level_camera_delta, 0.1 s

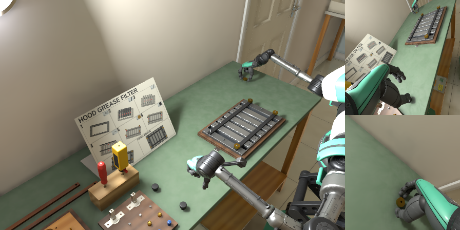R 463 976 1602, 1 100 1, -72 0 70, 35, tips 15 22 124, 24 72 126, 6 72 125, -10 41 66, -21 39 60. L 116 837 686, 0 100 -1, 15 -1 -99, 37, tips 15 -21 125, 24 -73 125, 7 -73 125, -10 -40 66, -21 -40 59. Base. Camera 991, 1 62 78, 100 -1 0

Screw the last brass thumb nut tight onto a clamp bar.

R501500500500500500491t500505500i500494500m500495500r500500500l500500500 L500500500t500500500i500500500m500500500l500500500 B500500500
